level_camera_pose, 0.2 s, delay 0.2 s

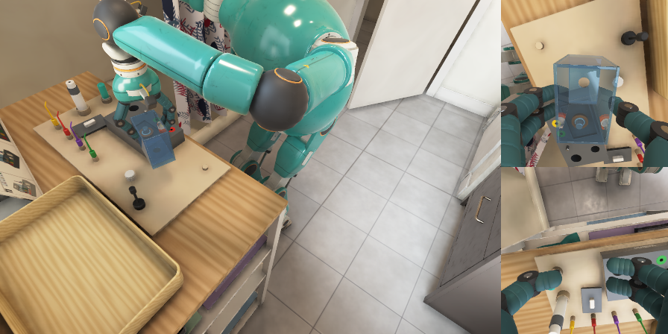R -336 447 793, 0 100 0, 71 0 -71, 44, tips 0 -32 129, 12 30 130, -12 30 131. L -214 450 497, 0 100 1, -84 0 -54, 53, tips 0 35 145, 12 -35 146, -12 -35 146. Base. Camera 1451, 3 76 65, 100 -4 0
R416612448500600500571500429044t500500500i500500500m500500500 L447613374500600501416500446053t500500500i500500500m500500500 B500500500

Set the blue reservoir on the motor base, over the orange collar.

Rt500501500 L436607392500600500431500427038t500483496i500514497m500514497
